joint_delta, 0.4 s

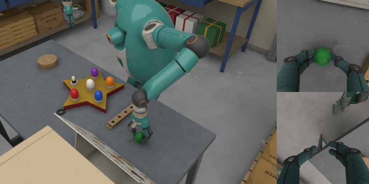R joints 59 113 -54 123 106 -76 -53, 319 -428 143, 0 1 -100, 15 99 1, 30, tips 0 -24 145, 12 23 146, -12 23 147. L joints 76 119 -102 113 -80 54 -55, 251 552 29, -1 0 -100, 50 -86 0, 37, tips 0 28 146, 12 -26 147, -12 -26 148. Torso joints 478. Base. Camera 576 1220 948, -32 -68 -66, -91 41 1

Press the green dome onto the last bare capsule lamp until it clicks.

R497494498497496499501501t500500500i500501500m500500500 L586548529526518620505481t500469486i500523492m500524491 T502 B500500500
